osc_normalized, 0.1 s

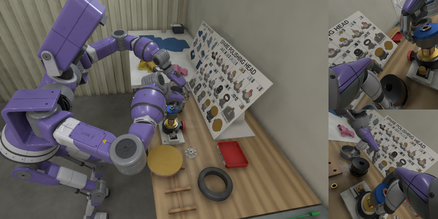R 537 -55 133, 2 -1 -100, 93 37 1, 51, tips 15 10 124, 24 76 126, 6 76 126, -10 43 55. L 599 114 95, 0 0 -100, -86 51 0, 96, tips 16 12 123, 21 -105 124, 4 -106 126, -12 -107 122. Base. Camera 369 -699 703, 15 75 -65, 98 -17 3

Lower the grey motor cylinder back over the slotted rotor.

[-0.001, -0.001, -0.019, -0.022, -0.001, 0.000, 0.25, 0.000, 0.000, 0.000, 0.000, 0.000, 0.000, 0.000, 0.000, 0.000, 0.000, 0.000, 0.000, 0.000, 0.000, 0.000, 0.000, 0.000, 0.000, -1.00, 0.000, 0.000, 0.000, 0.000, 0.000, 0.000, 0.000, 0.000, 0.000, 0.000, 0.000, 0.000, 0.000, 0.000, 0.000]
